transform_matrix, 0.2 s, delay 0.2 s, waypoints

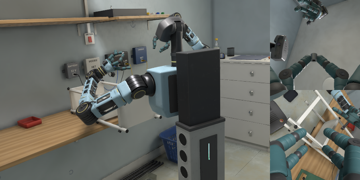R 336 -67 1228, -12 67 -73, 53 67 52, 29, tips 18 -22 131, 19 23 131, -19 22 131, -19 -23 131. L 396 148 1198, -24 -82 51, 86 6 50, 112, tips 19 92 115, 19 -92 115, -19 -14 131, -19 10 131. Base. Camera -992 760 1346, 87 -43 -23, -45 -89 -8
right matrix: -0.841 0.528 -0.117 0.336 0.326 0.668 0.669 -0.067 0.432 0.525 -0.734 1.228; gripper: 0.029; thumb: 0.018 -0.022 0.131; index: 0.019 0.023 0.131; middle: -0.019 0.022 0.131; ring: -0.019 -0.023 0.131
left matrix: 0.441 0.865 -0.241 0.396 -0.564 0.058 -0.824 0.148 -0.699 0.499 0.513 1.198; gripper: 0.112; thumb: 0.019 0.092 0.115; index: 0.019 -0.092 0.115; middle: -0.019 -0.014 0.131; ring: -0.019 0.010 0.131
base: 0.000 0.000 0.000

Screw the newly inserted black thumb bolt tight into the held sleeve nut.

right matrix: -0.860 0.499 -0.111 0.331 0.312 0.684 0.659 -0.056 0.404 0.532 -0.744 1.233; thumb: 0.018 -0.023 0.131; ring: -0.019 -0.022 0.132
left matrix: 0.587 0.787 -0.190 0.379 -0.609 0.275 -0.744 0.271 -0.533 0.553 0.640 1.160; thumb: 0.019 0.092 0.114; middle: -0.019 -0.003 0.127; ring: -0.019 -0.003 0.125
